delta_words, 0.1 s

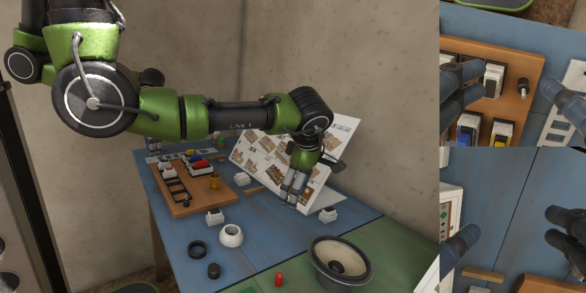R 199 312 481, -5 100 4, -64 0 -77, 57, tips 0 -38 145, 12 36 147, -12 36 147. L -234 307 750, 3 100 -4, -54 5 84, 48, tips 0 33 145, 12 -32 147, -12 -32 146. Base. Camera 1226, 1 36 93, 100 -3 0

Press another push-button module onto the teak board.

R right 44 down 7 near 23 tipaway 1 cw 12 tipleft 1 open 1t500500500i500500500m500500500 L left 51 up 1 away 44 tipaway 2 ccw 5 tipleft 2 open 1t500500500i500500500m500500500 B500500500
